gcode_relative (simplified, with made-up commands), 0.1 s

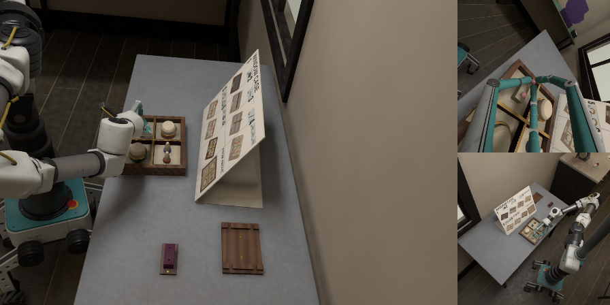R 341 -182 888, 38 78 -50, 91 -21 36, 9, tips 0 -12 199, 9 5 199, -9 5 199. Base. Camera 124 -1174 1707, 36 64 -68, 92 -38 12

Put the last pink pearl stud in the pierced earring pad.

G91 G1 X0.1 Y0.0 Z-2.3 A0.0 B0.0 C0.0 S0.0
